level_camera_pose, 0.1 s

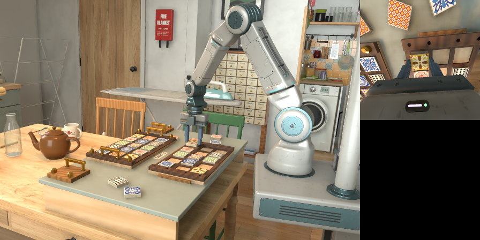R 72 403 1318, 0 100 0, 91 0 -41, 47. Base. Camera 556, 1 23 97, 100 -4 0
R518601580500600500591500459047 B500500500

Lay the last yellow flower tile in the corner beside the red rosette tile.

R518603580500600499591500459044
